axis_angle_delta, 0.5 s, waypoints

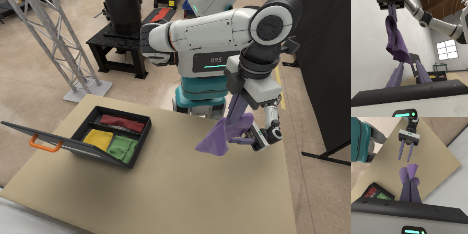R 492 -49 415, 1 0 -100, 98 20 1, 2. L 435 12 221, 9 -92 37, -100 -9 0, 42. Base. Camera 746 -230 780, -61 4 -79, 10 99 -2

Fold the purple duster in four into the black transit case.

right position: 0.0 0.1 0.2; rotation: -0.02 0.05 1.00 8.4; gripper: 0.4
left position: -0.4 -1.4 0.2; rotation: -1.00 -0.01 0.00 2.2; gripper: 3.9
base: 0.0 0.0 0.0
